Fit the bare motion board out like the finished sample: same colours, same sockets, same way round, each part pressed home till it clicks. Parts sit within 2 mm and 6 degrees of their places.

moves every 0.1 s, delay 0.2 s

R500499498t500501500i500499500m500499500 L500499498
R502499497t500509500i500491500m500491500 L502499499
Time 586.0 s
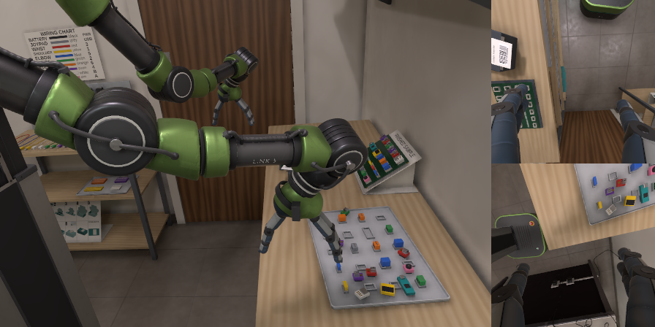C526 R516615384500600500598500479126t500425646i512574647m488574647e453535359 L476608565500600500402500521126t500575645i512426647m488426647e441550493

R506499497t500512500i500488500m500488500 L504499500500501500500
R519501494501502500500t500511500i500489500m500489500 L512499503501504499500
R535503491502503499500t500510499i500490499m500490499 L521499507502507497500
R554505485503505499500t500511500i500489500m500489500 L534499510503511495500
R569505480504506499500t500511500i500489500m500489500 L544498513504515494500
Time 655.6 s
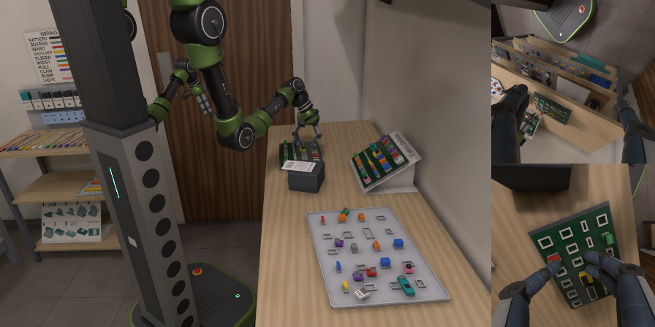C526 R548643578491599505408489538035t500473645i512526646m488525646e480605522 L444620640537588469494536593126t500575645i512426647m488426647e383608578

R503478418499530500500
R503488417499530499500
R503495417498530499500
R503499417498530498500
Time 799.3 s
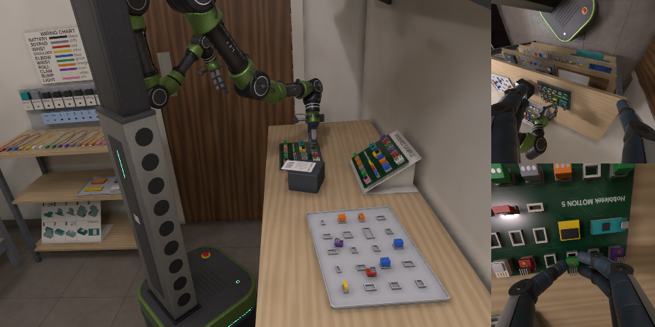C526 R559654601501600507508493599013t500484645i512514646m488514646e498573559 L462600662531588463510535593126t500575645i512426647m488426647e391587612

hold
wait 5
R499502501499500500500
R499505501499499501500
R499507501
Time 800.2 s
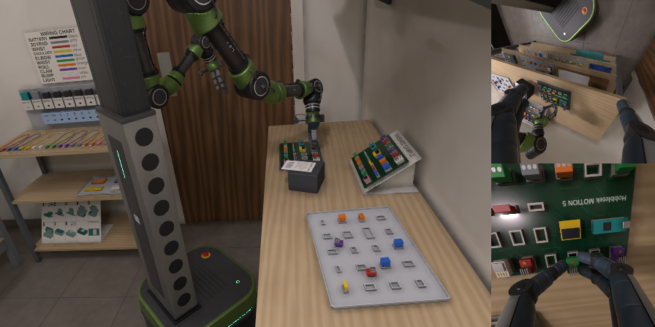C526 R559654601501600507508493599013t500484645i512514646m488514646e498573559 L462600662531588463510535593126t500575645i512426647m488426647e391587612

R499507500
R500507500
R500508499
R499508499
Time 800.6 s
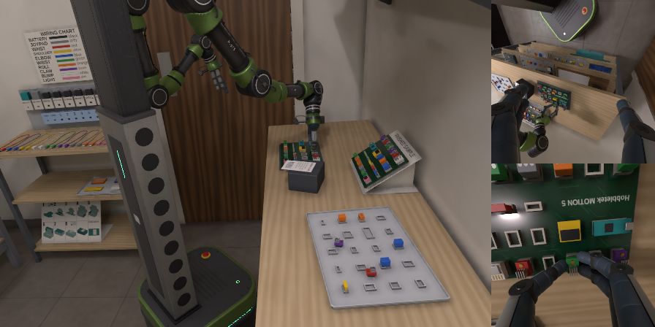C526 R559657601500600506507494600013t500484645i512514646m488514646e499571561 L462600662531588463510535593126t500575645i512426647m488426647e391587612

R499508499
R499507499
hold
R499503499
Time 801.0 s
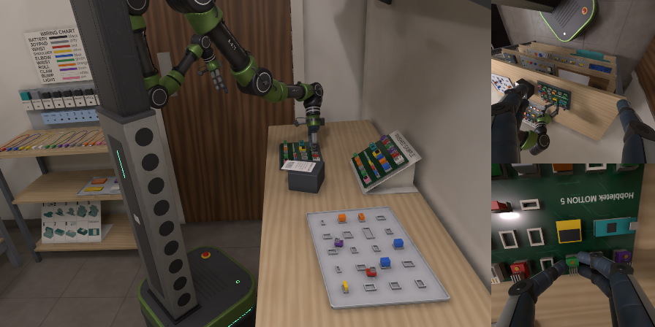C526 R559659601500600506507494600013t500484645i512514646m488514646e500570562 L462600662531588463510535593126t500575645i512426647m488426647e391587612

R499500499
R499499499
hold
hold
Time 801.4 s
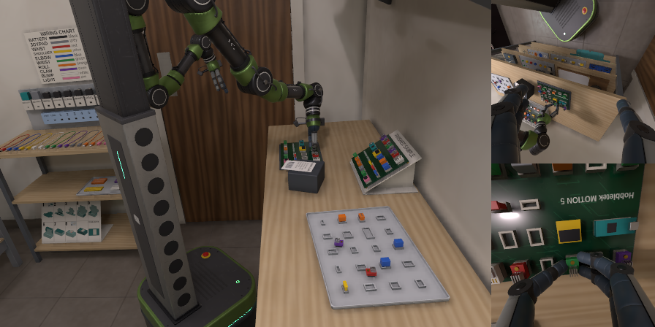C526 R559659601500600506507494600013t500484644i512514646m488514646e500570562 L462600662531588463510535593126t500575645i512426647m488426647e391587612

hold
Rt500506498i500495499m500495499
R499499499t500500499i500499500m500499500
R499498499t500498500i500501500m500501500
R499496499t500498500i500502500m500502500
R499487499500500499500
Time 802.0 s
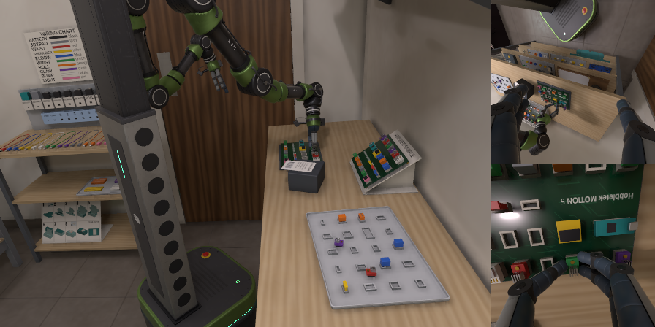C526 R559658601500600506507494600014t500483645i512515646m488515646e500571561 L462600662531588463510535593126t500575645i512426647m488426647e391587612

R500478498501500499500
R501474493502500498500
R503478485504502498500t500499500i500502500m500502500
R507486471506506496500i500503500
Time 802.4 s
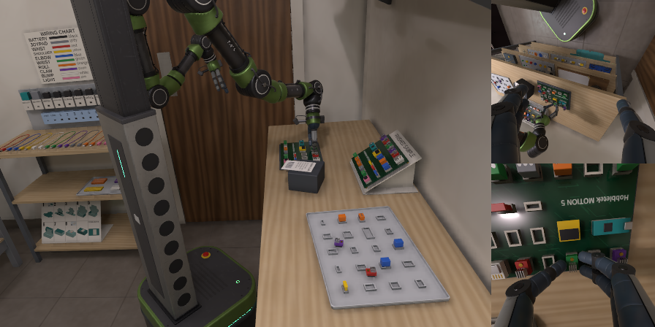C526 R559655602501600506507494600018t500482645i512516647m488516646e498572560 L462600662531588463510536593126t500575645i512426647m488426647e391587612

R512492457508510495500t500498501m500503500
R516495442509515493500
R519492432510518492500
R520483425510519491500
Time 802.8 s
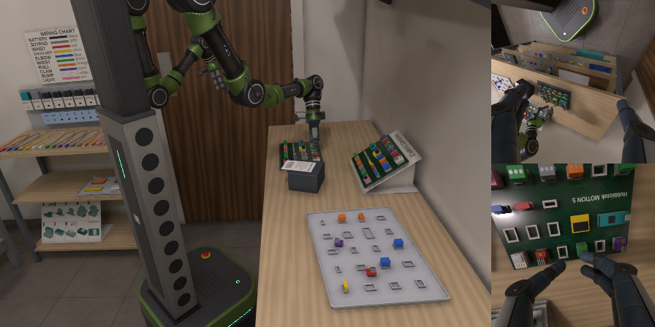C526 R560649593506599512512488598021t500481645i512519647m488518646e491579550 L462600662531588463510536593126t500575645i512426647m488426647e391587612

R521473423510520489500
R521468423508521489500
R521471424506522490500
R522484424504524494500
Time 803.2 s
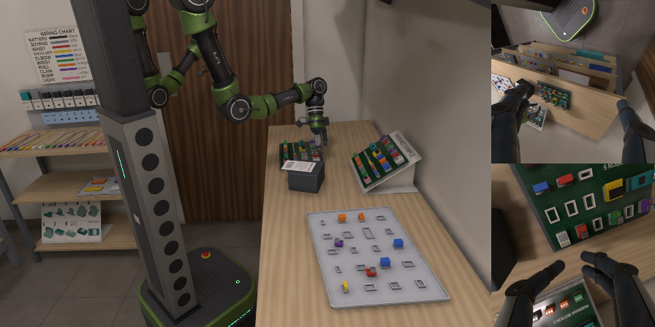C526 R563644568522596519531475592023t500479646i512519647m488519646e479585535 L462600662531588463510536593126t500575645i512426647m488426647e391587612

R523500425502526498500
R524518425501528502500
R524528425500529504500
R524526424500530506500
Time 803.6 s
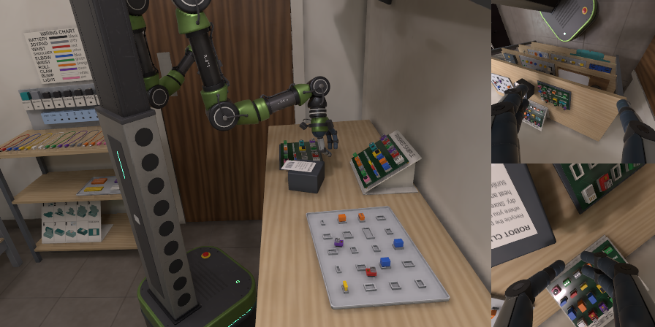C526 R565637540536592515552467578023t500479646i512519647m488520646e471587528 L462600662531588463510536593126t500575645i512426647m488426647e391587612

R523519424500530507500
R524514424501530507500
R524514425501529506500
R523511426501529507500
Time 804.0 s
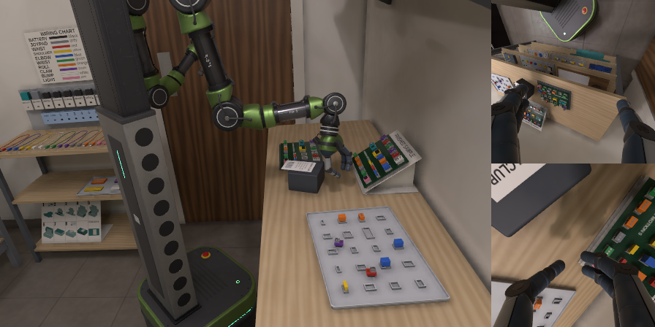C526 R569645513534594505578469554023t500479646i512519647m488520646e478586524 L462600662531588463510535593126t500575645i512426647m488426647e391587612

R521507430501528508500
R518502440501524509500
R514501453501519510500
R510503470501514513500
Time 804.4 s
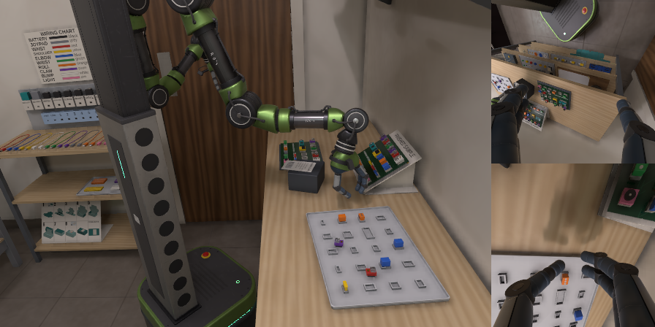C526 R572650486526596498594475523023t500479646i512519647m488520646e492581516 L462600662531588463510535593126t500575645i512426647m488426647e391587612

R506505483502510515500
R502503493501506512500
hold
hold
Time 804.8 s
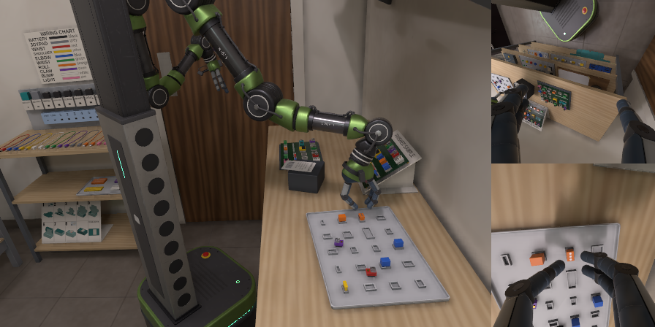C526 R574652472512599499599488503023t500479646i512519647m488520646e508572506 L462600662531588463510535593126t500575645i512426647m488426647e391587612

hold
hold
R499499500
hold
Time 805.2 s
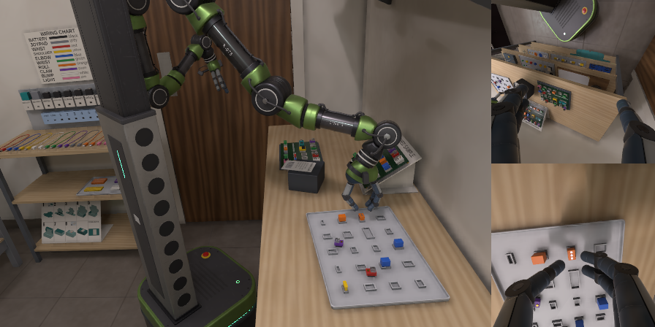C526 R574652472506600500600494500023t500479646i512519647m488520646e512569504 L462600662531588463510535593126t500575645i512426647m488426647e391587612

hold
hold
hold
hold
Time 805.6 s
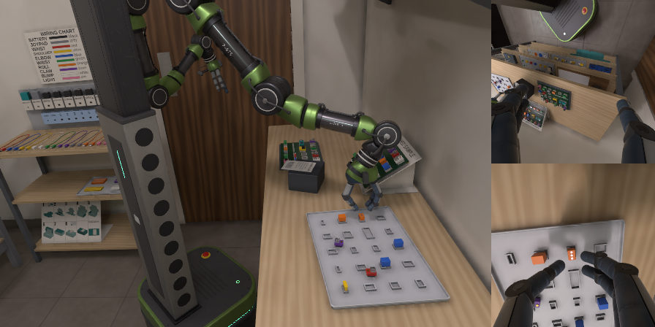C526 R574652472506600500600494500023t500479646i512519647m488520646e512569504 L462600662531588463510535593126t500575645i512426647m488426647e391587612

hold
hold
R498499500
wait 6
R499506501501500501500
R499514502
R499519502
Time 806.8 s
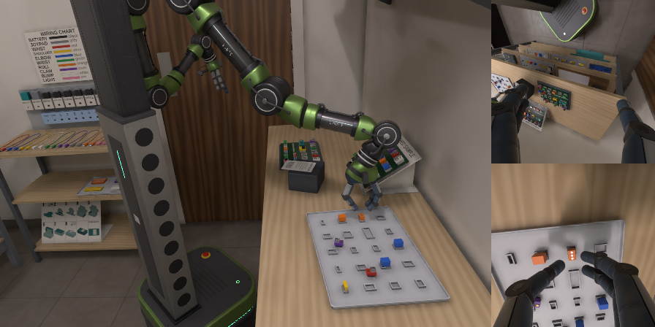C526 R574652472506600500600494500023t500479646i512519647m488520646e512569504 L462600662531588463510535593126t500575645i512426647m488426647e391587612

R499518501
R498513500
R499508500
hold
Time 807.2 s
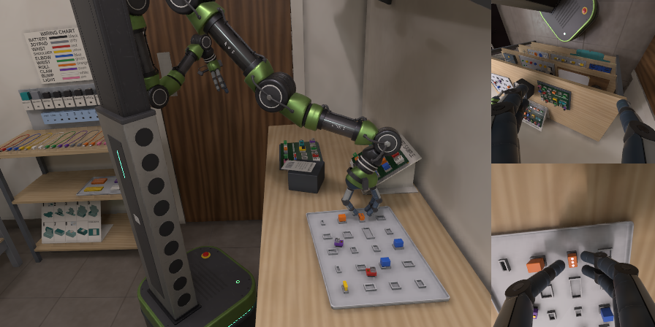C526 R574658472505600501600495500023t500479646i512519647m488520646e516566502 L462600662531588463510535593126t500575645i512426647m488426647e391587612

hold
hold
hold
Rt500505500i500495500m500496500
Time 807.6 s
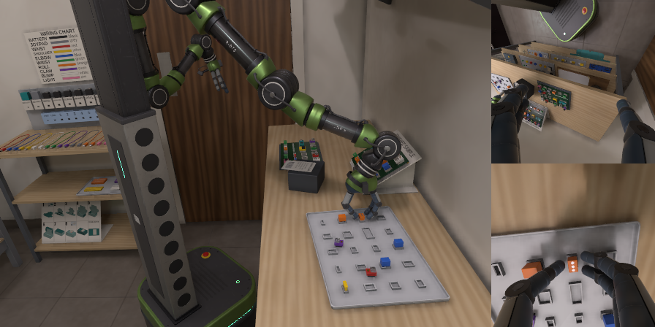C526 R574660472506600501600494500023t500479646i512519647m488520646e517564502 L462600662531588463510535593126t500575645i512426647m488426647e391587612

hold
Rt500505500i500495500m500496500
Rt500504500i500496500m500496500
Rt500501500i500499500m500500501
Rt500505498i500496499m500497499
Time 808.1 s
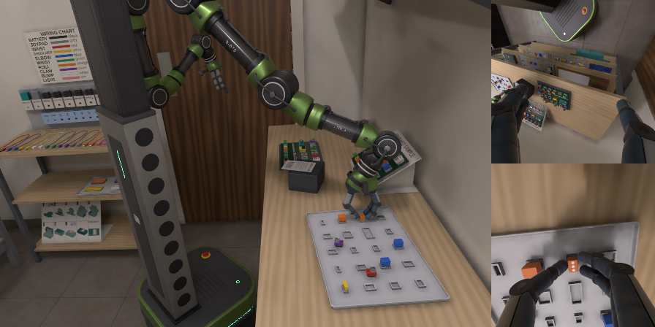C526 R574660472506600501600494500014t500484646i512515647m488516646e517564502 L462600662531588463510535593126t500575645i512426647m488426647e391587612

Rt500509497i500494498m500494498
Rt500509496i500493497m500493497
Ri500493497
Rt500508497i500492497m500493498
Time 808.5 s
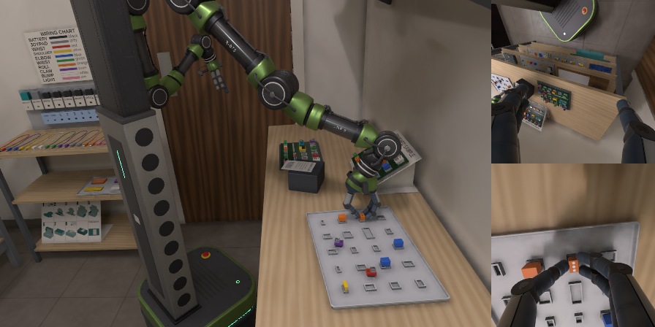C526 R574660472506600501600494500010t500487645i512514647m488514646e517564502 L462600662531588463510535593126t500575645i512426647m488426647e391587612

hold
Ri500492497
R499495499500500497500t500509497
R498486500499499492500
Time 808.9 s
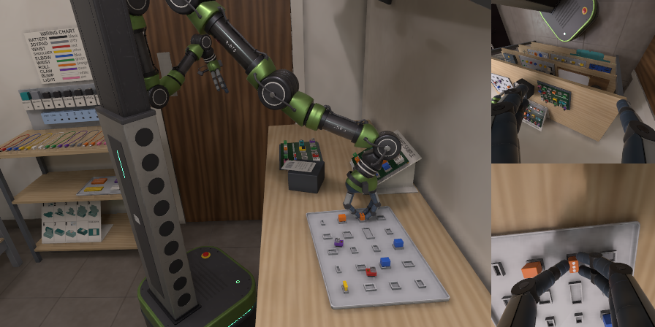C526 R574660472506600501600494500009t500487645i512513646m488514646e517564502 L462600662531588463510535593126t500575645i512426647m488426647e391587612

R497477500498497488500i500492497
R496473501498496485500t500509496m500493497
R495475505498497486500
R494482512499498487500
